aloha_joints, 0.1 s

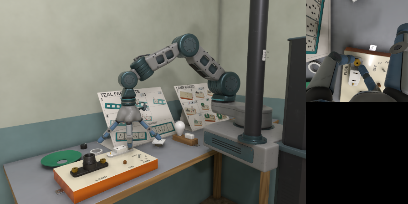R joints -1 -80 43 82 0 55 -76, 296 458 72, 0 0 -100, -92 39 0, 20, tips 0 -21 157, 123 0 140, 0 18 157, -122 0 140. Torso joints 589. Base. Camera -506 765 374, 88 -46 -15, -47 -88 -2
[-0.018, -1.401, 0.748, 1.433, 0.001, 0.960, -1.324, 0.13, 0.000, -0.021, 0.157, 0.123, 0.000, 0.140, 0.000, 0.018, 0.157, -0.122, 0.000, 0.140, 0.589, 0.000, 0.000, 0.000]

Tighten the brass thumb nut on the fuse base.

[-0.019, -1.400, 0.749, 1.432, 0.001, 0.959, -1.333, 0.17, 0.000, -0.022, 0.158, 0.124, 0.000, 0.138, 0.000, 0.024, 0.157, -0.124, 0.000, 0.139, 0.589, 0.000, 0.000, 0.000]
